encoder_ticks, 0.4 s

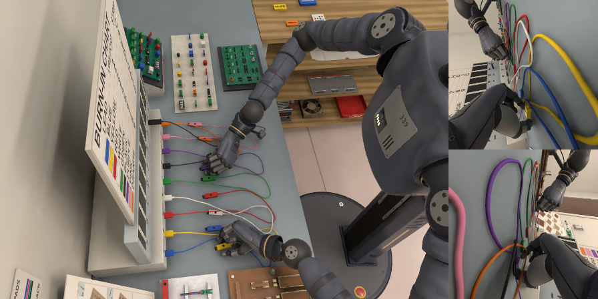R joints 34 47 -71 103 22 -13 -37, 535 -97 15, 81 9 -57, -9 100 3, 11, tips 15 28 124, 15 66 125, 7 44 74, -10 40 66, -21 39 59. L joints 18 50 -62 115 -21 -34 5, 491 157 13, 79 23 -58, -30 95 -3, 12, tips 15 -28 125, 15 -66 125, 6 -44 74, -10 -40 66, -21 -39 60. Torso joints 720. Base. Camera 512 449 992, -3 -53 -85, -100 2 2
2435,2579,1246,3215,2304,1899,1625,11,15,28,124,15,66,125,7,44,74,-10,40,66,-21,39,59,2255,2619,1339,3359,1813,1656,2103,12,15,-28,125,15,-66,125,6,-44,74,-10,-40,66,-21,-39,60,720,0,0,2048

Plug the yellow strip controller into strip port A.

2401,2572,1262,3209,2279,1907,1625,11,15,28,124,15,66,126,6,43,74,-10,41,66,-21,40,59,2232,2609,1341,3351,1780,1660,2117,12,15,-28,125,15,-66,125,6,-44,74,-10,-40,66,-21,-39,60,720,0,0,2048
